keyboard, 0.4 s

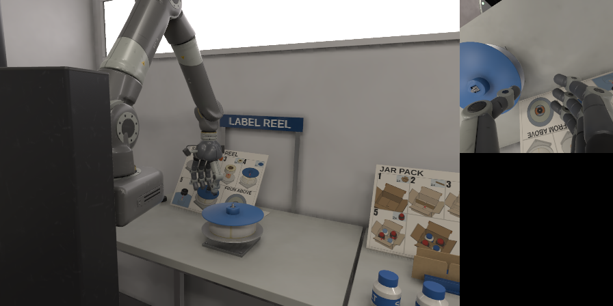R -74 316 1095, 0 100 0, -54 0 84, 63, tips 0 -44 175, 30 42 178, 0 43 178, -30 42 178. Base. Camera 484, 0 17 99, 100 -2 0

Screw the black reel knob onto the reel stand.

> a68 f18 w84 index 0 1 0
